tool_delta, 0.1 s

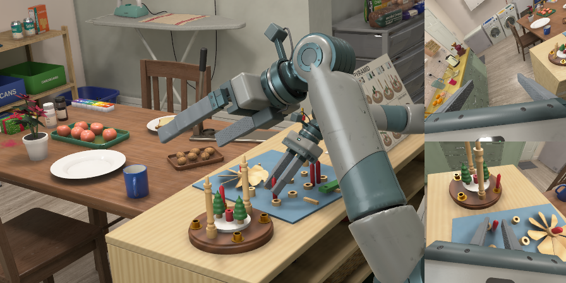R 100 823 1824, -65 71 -27, -39 0 92, 36. L -59 385 1077, -76 52 40, 61 36 70, 128. Base. Camera 876, -3 35 94, 100 9 0

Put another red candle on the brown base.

R500499499500500500464 L500500500500500500500 B500500500
